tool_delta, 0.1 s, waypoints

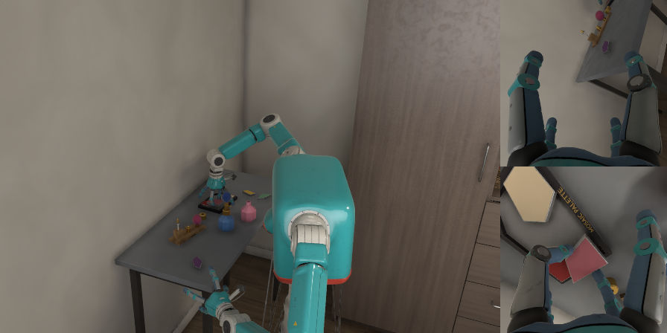R -133 1052 1927, 0 100 1, -36 1 -93, 41, tips 0 -27 123, 84 0 117, 0 27 124, -85 0 117. L -123 1024 1263, -50 7 86, 84 28 46, 126, tips 0 73 123, 73 0 123, 0 -73 123, -73 0 123. Base. Camera 1098, 1 41 91, 100 -2 0

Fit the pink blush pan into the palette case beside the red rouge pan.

R501499505500500501486t500505499i500500500m500492498r500500500 L500500500
